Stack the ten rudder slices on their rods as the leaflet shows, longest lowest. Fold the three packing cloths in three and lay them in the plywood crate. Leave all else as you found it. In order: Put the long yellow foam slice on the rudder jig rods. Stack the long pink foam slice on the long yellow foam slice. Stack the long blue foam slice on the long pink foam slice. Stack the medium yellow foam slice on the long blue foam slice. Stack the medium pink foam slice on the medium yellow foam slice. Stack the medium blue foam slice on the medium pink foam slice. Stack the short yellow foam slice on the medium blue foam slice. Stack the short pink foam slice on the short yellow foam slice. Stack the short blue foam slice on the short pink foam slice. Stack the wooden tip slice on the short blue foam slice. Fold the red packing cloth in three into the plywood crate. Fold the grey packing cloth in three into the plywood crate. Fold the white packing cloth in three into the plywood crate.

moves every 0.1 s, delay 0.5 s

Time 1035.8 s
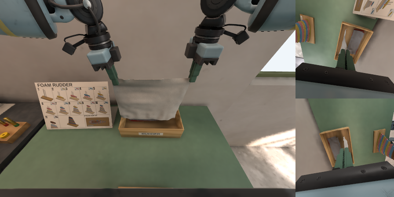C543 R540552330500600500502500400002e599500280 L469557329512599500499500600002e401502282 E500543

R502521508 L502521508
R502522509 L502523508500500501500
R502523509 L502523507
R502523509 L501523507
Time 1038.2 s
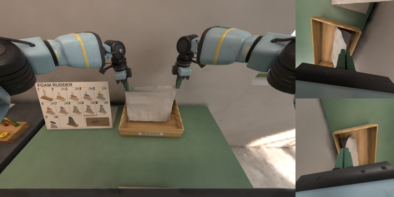C543 R542586366500600500501500400002e580525300 L470592363511599500499501600002e420526300 E500543

hold
hold
hold
hold
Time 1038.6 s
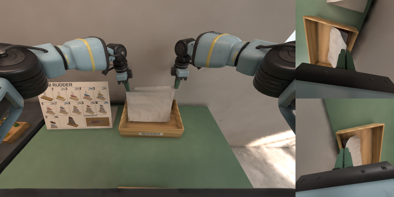C543 R542590369500600500501500400002e578528301 L470595366511599500499500600002e423530301 E500543

hold
hold
hold
R500504500 L499504501
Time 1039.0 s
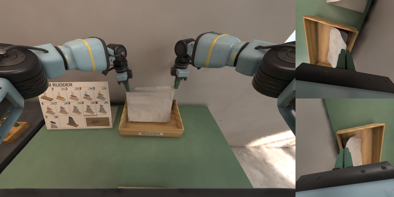C543 R542590369500600500501500400002e577528301 L470595366511599500499500600002e423529301 E500543

R499508500 L498508501
R497513500e498504501 L497513500
R497517498e499504501 L497517499
R498520494e505505500 L498520495
R500520490e510504499 L499519490
R500519487e512503498 L500519487
R500516486501500501500e514499496 L500517486501500500500
R501516484502500500500 L500517485502500500500
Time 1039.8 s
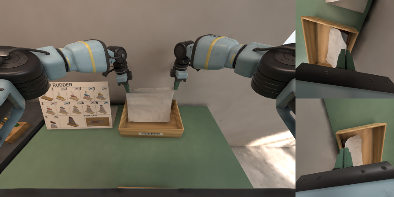C543 R541594369500600500501500400002e577530302 L469599366511599500499500600002e422532302 E500543

R501515483502500500500 L500515484503500500500
R500515483502500500500 L500515484503500500500
R500515483503500500500 L500515484503500500500
R501515484503500500500 L500515484502500501500e493496497
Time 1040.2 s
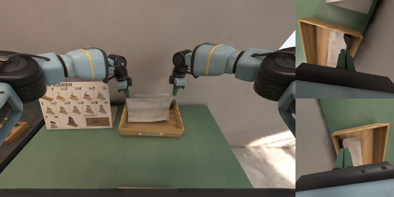C543 R540602364500600500502500400002e582531301 L469607362511599500499500600002e418533301 E500543

R501514483503500501500 L499515484502499501500e494495497
R501515482503500500500 L500515483503500500500
R501513483503500500500 L500513483503500500500
R500514483502500500500 L500514483503500500500
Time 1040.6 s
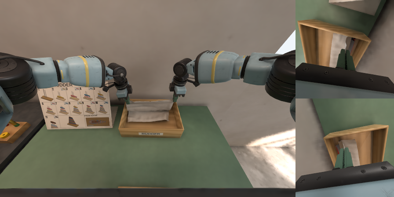C543 R541609357500600504502504400002e588530299 L469614355511599505499495600002e412533300 E500543

R501514482503500500500 L500514483503500500500e492503498
R500514482503500500500e511506497 L500515483503500500500e491508498
R500513483503500500500e511509497 L500514483503500500500e492507498
R501513484502500500500e511510497 L500512484503500501500e492508498
